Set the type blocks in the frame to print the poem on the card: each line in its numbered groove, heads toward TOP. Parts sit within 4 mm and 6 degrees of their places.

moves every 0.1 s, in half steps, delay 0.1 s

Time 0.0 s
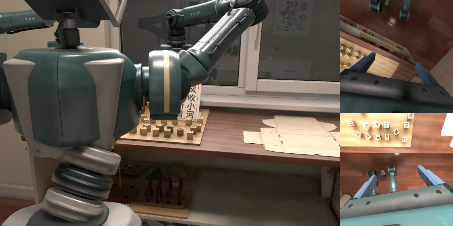C517 R506557530500600500600500504110e553494472 L410553526500600500400500495110e344511494

hold
R500496500 L500496500
R500484500e500484500 L500484500e500484500
R500470500e500468500 L500470500e500468500
R500456500e500458500 L500456500e500458500
R500448500e499456498 L500448500e502454499
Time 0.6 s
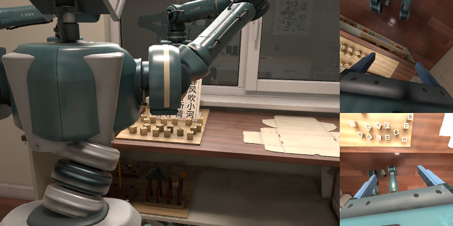C517 R507551530500600500600500504110e553488472 L410547526500600500400500495110e344506494

R500448500e499456498 L500448500e502454499
R500456500e500456500 L500456500e500458500
R500458500e500456500 L500458500e500458500
R500460500e500456500 L500458500e500458500
R500458500e500458500 L500458500e500458500
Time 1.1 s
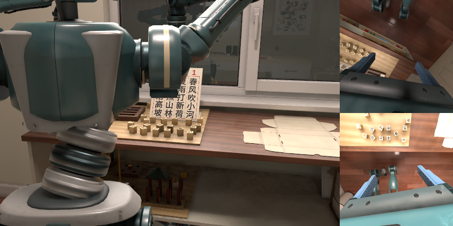C517 R506538530500600500600500504110e553477472 L410535526500600500400500495110e344494494

R500458500e500458500 L500460500e500458500
R500460500e500458500 L500460500e500458500
R500462500e500458500 L500460500e500458500
R500468500e501460502 L500468500e498462501
R500480500e502472504 L500480500e498472501
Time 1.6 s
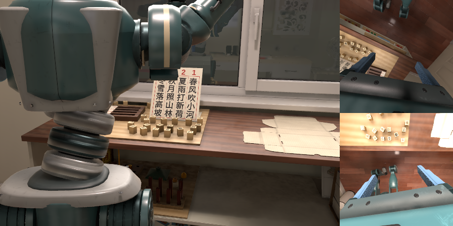C517 R506528530500600500600500504110e553465472 L410524526500600500400500495110e344483494

hold
hold
hold
hold
hold
B500500499
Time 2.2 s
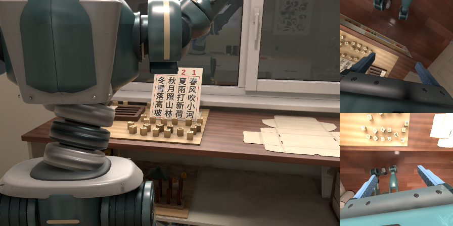C517 R506527530500600500600500504110e553464472 L410524526500600500400500495110e344481494

B500502494
B500505487
B501508479
B501510471
B502512464
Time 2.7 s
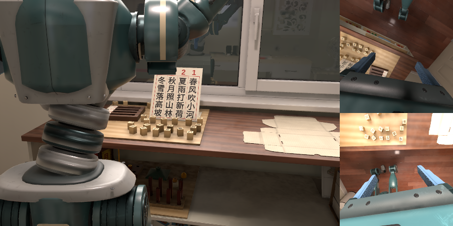C517 R509527527500600500600500499110e553464468 L413523528500600500400500500110e344481498

B502515458
B502517451
B502519445
B503521440
B503523434
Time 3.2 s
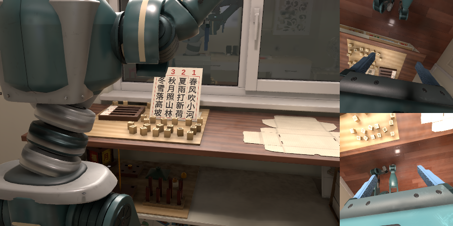C517 R517527515500600500598500482110e550464451 L422523533500600500402500517110e349481514

B503525429
B504526426
B504527423
B505528419
B505529417
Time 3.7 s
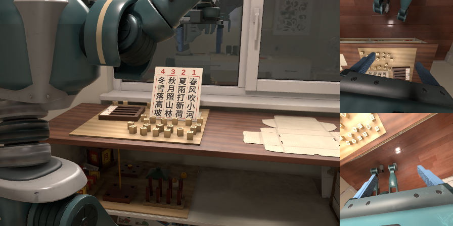C517 R524527495500600500590500456110e539464424 L438523537500600500410500543110e362481538

B505529415
B504529415
B504530415
B505530415
B505529416
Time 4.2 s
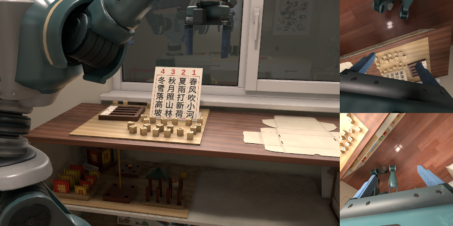C517 R525527467500600500569500428110e513464394 L459523536500600500430500571110e391481565

B505528418
B504527421
B504527424
B503525428
B503524433
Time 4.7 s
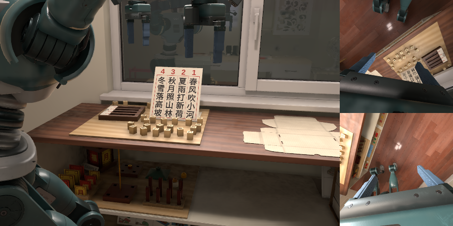C517 R520527446500600500548500412110e492464380 L474523531500600500451500587110e413481575

B503522437
B503520442
B502518448
B502516455
B502513462
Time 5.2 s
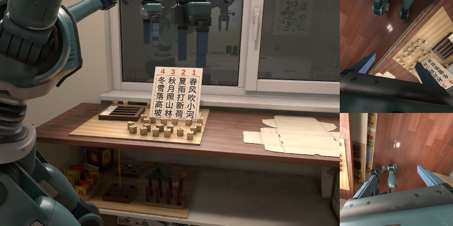C517 R511527430500600500526500404110e465464372 L486523523500600500473500596110e439481580

B501511469
B501508476
B500506483
B500503490
hold
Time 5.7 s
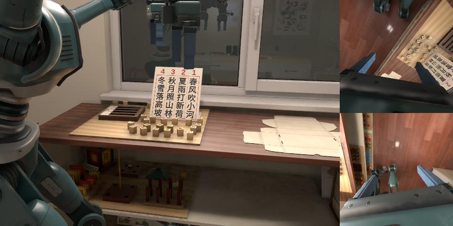C517 R507527425500600500519500402110e457464371 L489523520500600500481500598110e447481581

B500500499
B500501498
B500502496
B501502494
B501503492
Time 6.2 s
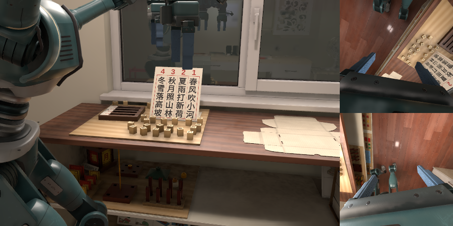C517 R506527424500600500517500402110e455464370 L490523519500600500482500598110e449481581

B500503491
B500504490
B500504489
B501505487
B501505486
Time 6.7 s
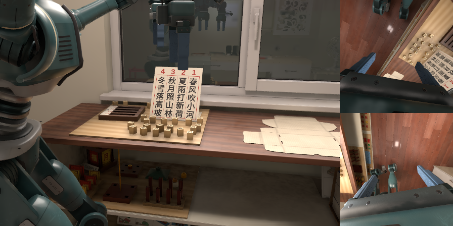C517 R504527422500600500513500401110e451464370 L491523517500600500486500599110e453481580

B500505485
B500505485
B500505484
B501506483
B501506482
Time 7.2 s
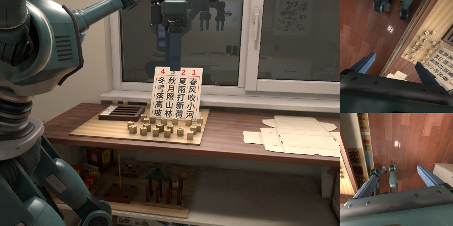C517 R501527418500600500508500400110e444464370 L494523514500600500492500600110e459481580

B501506482
B500506482
B500507482
B501507482
B501506483
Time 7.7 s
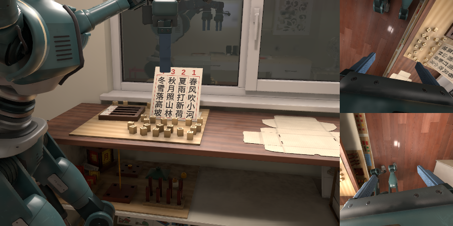C517 R497527415500600500501500400110e439464370 L496523511500600500498500600110e464481579

B501506483
B500506483
B500506483
B500505484
B501505486
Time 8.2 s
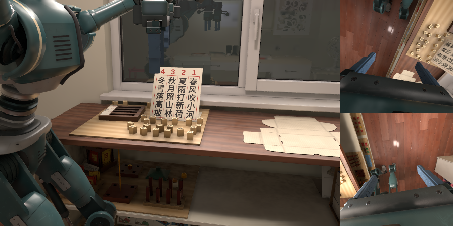C517 R492527412500600500495500400110e430464371 L498523508500600500505500600110e472481577

B501505487
B501505487
B500504488
B500503490
B500503491
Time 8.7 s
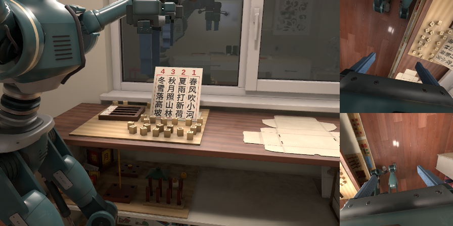C517 R490527410500600500490500400110e427464372 L499523506500600500509500600110e476481576

B500503493
B500502494
B500501496
B500501497
hold
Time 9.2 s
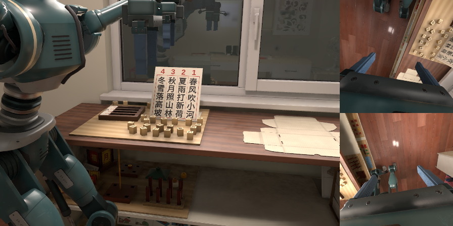C517 R488527409500600500488500401110e424464372 L500523504500600500511500599110e478481575

hold
hold
hold
hold
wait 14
L502510514500496500460
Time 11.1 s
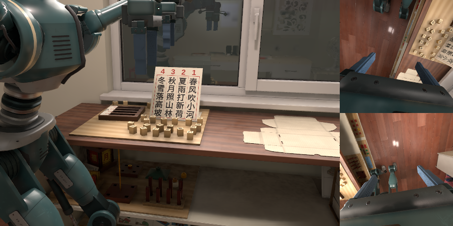C517 R488527409500600500488500401110e424464372 L500523504500600500511500599110e479481575

L507520530500488500460
L512536552500462500460
L514546566500434500460
L512546567500412500460
L511540559500404500460e470512546
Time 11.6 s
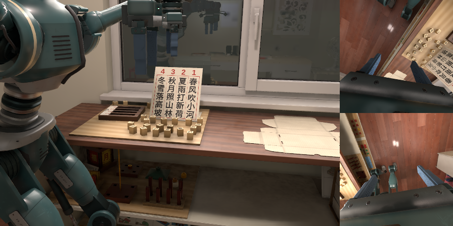C517 R488527409500600500488500401110e424464372 L502532516500600500476500597078e475486584

L511538554500400500460e471508539
L513536553500398500500e473510536
L511536554500398500500
L510536552500400500500
L512536552500400500500
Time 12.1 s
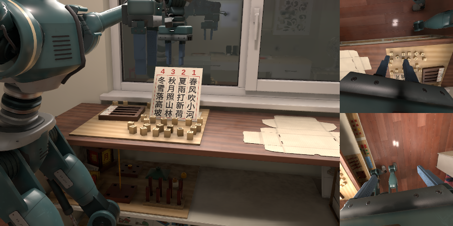C517 R488527409500600500488500401110e424464372 L505542531500600500408500539033e468489595

L512536552500400500500
L511536554500398500500e473514528
L510536552500398500500e474512525
L512536552500400500500e477514521
L512538552500400500500
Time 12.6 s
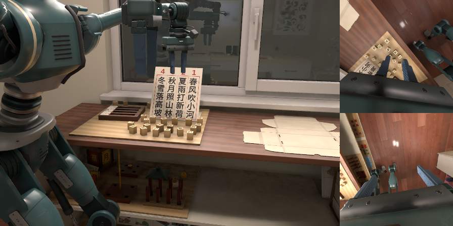C517 R488527409500600500488500401110e424464372 L509553547500600500418500442033e460495604

L510542546500400500500
L507550541500398500500
L508556532500398500500
L507558525501400502500e494512507
L505560520500400500500e499512503
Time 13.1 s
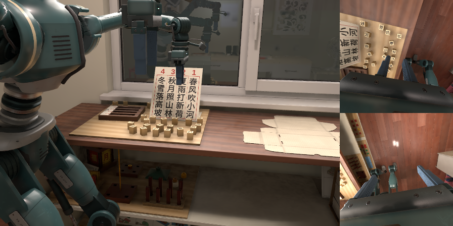C517 R488527409500600500488500401110e424464372 L511566557500600500498500400033e456501608

L503562516500398500500e501514502
L502564514500398500500e503516501
L505564511500400500500e509514496
L503564507500400500500
L501566506500398500500
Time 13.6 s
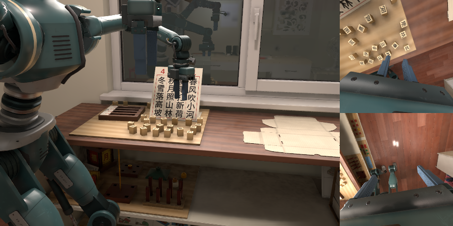C517 R488527409500600500488500401110e424464372 L511583560500600500578500438033e458505607

L501568506500398500500
L502572504500402500500e513532494
L501580502500420500500
L501582502498440501500
L501560502500468500500
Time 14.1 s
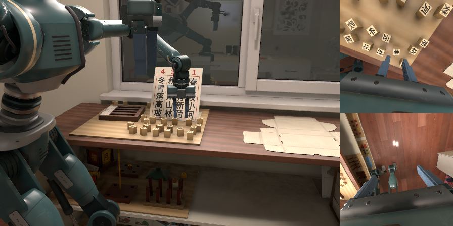C517 R488527409500600500488500401110e424464372 L512604561500600500599500511033e462513605

L500534500500488500500
L499514498
hold
hold
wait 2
L500508504
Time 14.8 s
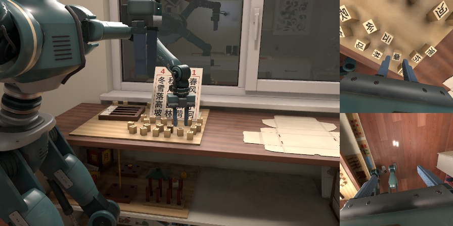C517 R488527409500600500488500401110e424464372 L512608561500600500599500517033e463514604

L501518506500502500500
L500528504
L498530501
L497526499
L500518500
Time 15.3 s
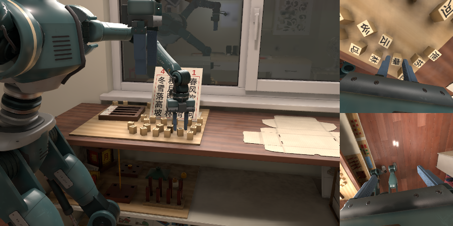C517 R488527409500600500488500401110e424464372 L511615562500600500599500516033e465517603

hold
L502502499
L502500499499500498467
hold
hold
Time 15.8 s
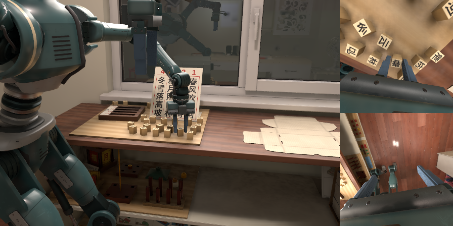C517 R488527409500600500488500401110e424464372 L512616562501600500599499516027e465517602

hold
hold
hold
L500484500
L498464501
L496440502
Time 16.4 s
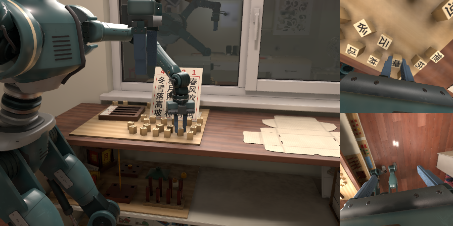C517 R488527409500600500488500401110e424464372 L511615562501600500599499516023e464517603

L489428509501504502500e473470523
L466436526501516502500
L440456547500530500500
L420480560500548500500
L413494565500562500500
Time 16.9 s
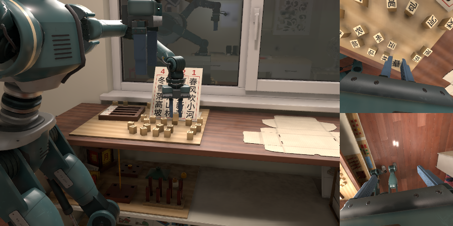C517 R488527409500600500488500401110e424464372 L502599569501600500600499500023e446512614

L411500566502566499500
L411500566502568499500
L409500567502568499500
L411500566500568500500
L411500566500568500500
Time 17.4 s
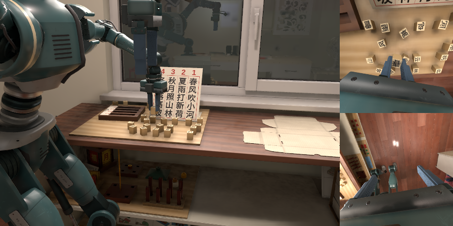C517 R488527409500600500488500401110e424464372 L480599585501600500585499448023e420515620

L411500566503568501500e379504484
L411500566502568499500e386496475
L411500566502570499500e393488467
L411500566502570499500e403476465
L411502566503568501500e417472461
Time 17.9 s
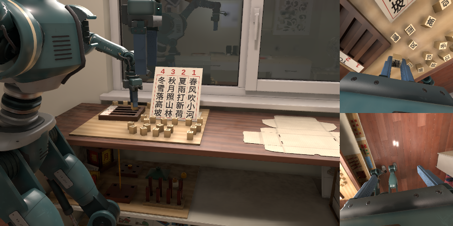C517 R488527409500600500488500401110e424464372 L456599602501600499539499408023e388515615

L412504568501562502500e427472460
L415508564500554500500
L434522549500536500500
L457534532502518499500e492490493
L479536516e511492506
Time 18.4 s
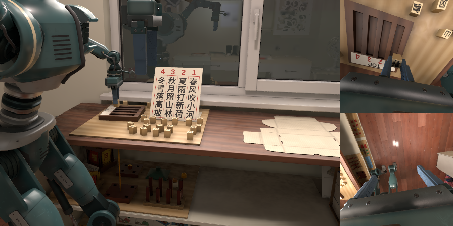C517 R488527409500600500488500401110e424464372 L433602619501600499488499401023e370508605

L494530505e518494512
L500516500e516492511
Le509496505
hold
hold
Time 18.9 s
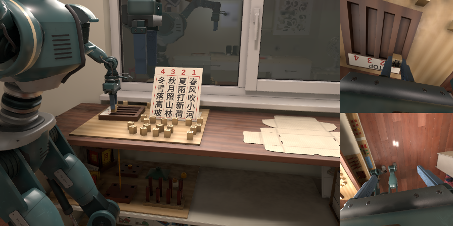C517 R488527409500600500488500401110e424464372 L431607621501600500487500401023e373506607

hold
hold
hold
L496502500499500503500
L494504501
L494506501501500502500
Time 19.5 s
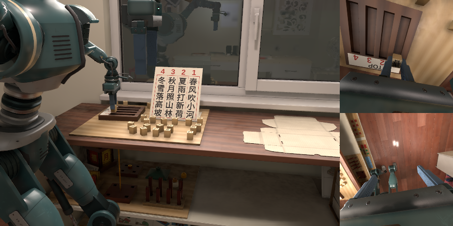C517 R488527409500600500488500401110e424464372 L431607620500600500487500401023e373506607

L496508500501500502500
L497510499
L498512501
L498514501
L500516500
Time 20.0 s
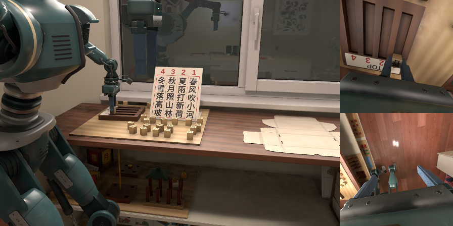C517 R488527409500600500488500401110e424464372 L430610621499600500487500401023e374507608

L500516500e501512502
L500512500
L498508501
hold
L500500500
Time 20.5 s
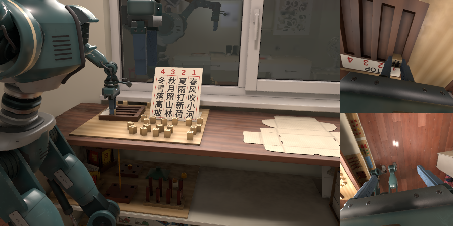C517 R488527409500600500488500401110e424464372 L430613621499600500487500401023e375509609

hold
L500500500500500500510
L500500500500500500507
hold
hold
hold
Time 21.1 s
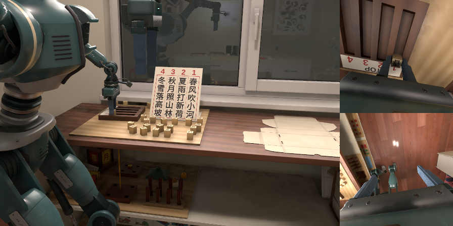C517 R488527409500600500488500401110e424464372 L430613621499600500487500401030e375509609

hold
L500486500
L500472500
L505460496
L515458489
L540468476500496500500e510498507
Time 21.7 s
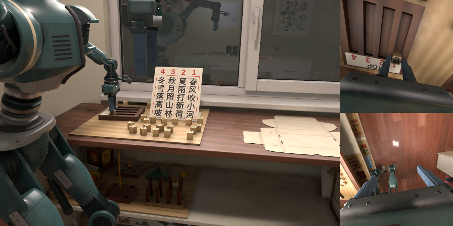C517 R488527409500600500488500401110e424464372 L431607620499600500487500401030e373505607

L563480461500494500503e531514521
L581490451500492500500e554520533
L586498446500490500500e569522537
L587500445500490500500e577528535
L585500444500490500500
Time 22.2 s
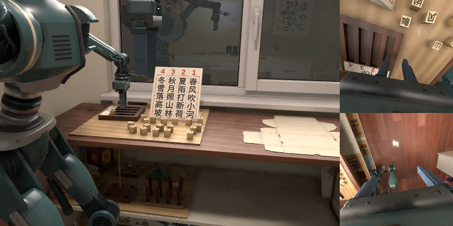C517 R488527409500600500488500401110e424464372 L449603609499600500494500400033e388510615

L586502446500490500500
L584506447500490500500
L572516455500492500500
L556526464499494498500
L532526479
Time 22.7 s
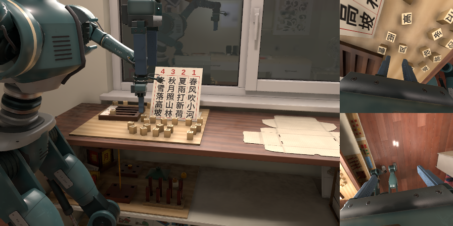C517 R488527409500600500488500401110e424464372 L470605596499600501502501400033e412514620

L512520492
hold
hold
hold
hold
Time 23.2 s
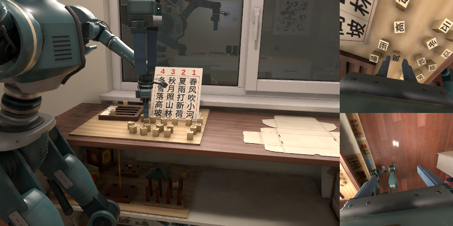C517 R488527409500600500488500401110e424464372 L473609594500600500503500400033e415514620

hold
L499510503
L499520503
L499528503
L500530500
L500526500
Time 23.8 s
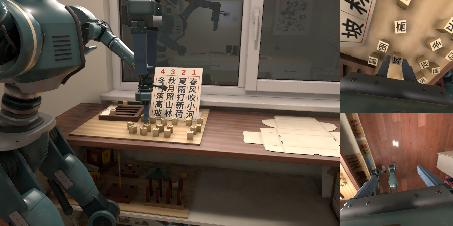C517 R488527409500600500488500401110e424464372 L473614594500600500503500400033e419515620

L500518500
hold
L500502500
L500500500500500500467
hold
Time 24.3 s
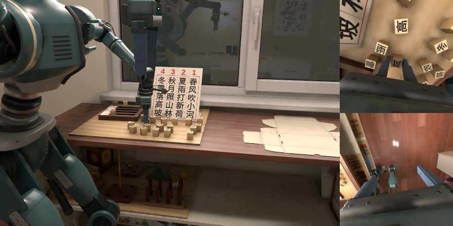C517 R488527409500600500488500401110e424464372 L473616594500600500503501400032e420515620

hold
hold
hold
hold
L500484500
L500464500
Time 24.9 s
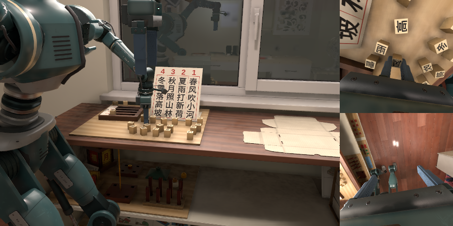C517 R488527409500600500488500401110e424464372 L473616594500600500503501400023e420515620

L496440502
L490428507e442498498
L467436524501504502500e421500494
L442454541501508502500e403498489
L422476555500512500500
